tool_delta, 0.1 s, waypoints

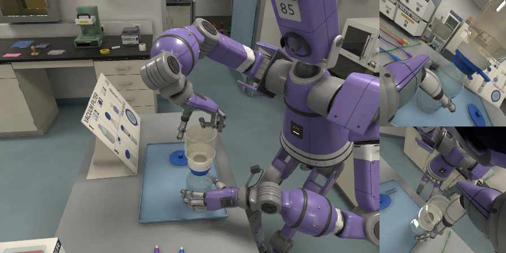R 28 404 582, 0 100 0, 93 0 37, 96, tips 15 -11 123, 24 105 124, 7 105 125, -10 40 66. L 30 619 580, -54 34 77, 82 0 57, 96, tips 15 12 123, 21 -105 124, 4 -105 125, -13 -106 121. Base. Camera 712, 0 56 83, 100 0 0

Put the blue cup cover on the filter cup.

R504501488500500499494t500509501i499490501m500494500r500500500 L494500484500500500500t500500500i500499500m500500500r500501500 B500500500
